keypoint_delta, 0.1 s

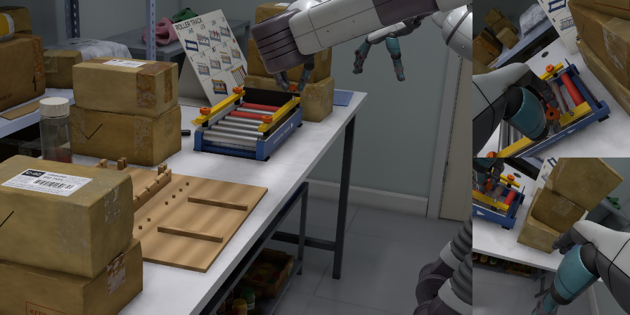R 447 450 2033, 0 100 0, -80 0 60, 119, tips 21 -14 152, 30 130 154, 6 130 155. L 178 468 1916, 0 100 -2, 93 -1 -36, 20, tips 21 -37 153, 33 -78 155, 9 -76 154. Base. Camera 617, 1 34 94, 100 -3 0

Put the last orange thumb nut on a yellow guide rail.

R500500499t500500500i500500500m500500500 L501507506485500508513500498t501490497i499506499m500504498 B500500500
